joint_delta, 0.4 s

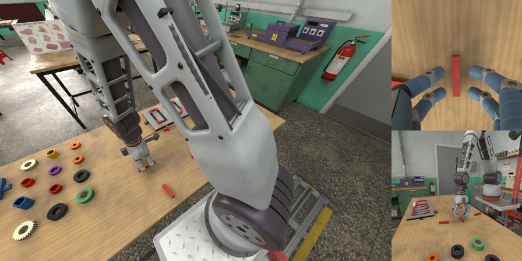R joints -21 29 133 -1 19 -157, 645 140 38, -1 -1 -100, -100 3 1, 35, tips 18 -25 147, 18 26 147, -18 25 147, -18 -25 146. Torso joints 423. Base. Head -36 47. Camera 270 143 574, 55 -40 -74, -59 -81 0

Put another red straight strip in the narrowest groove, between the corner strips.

R500510498503492499492t500505500i500495500m500495500r500505500 B500500500 E501500
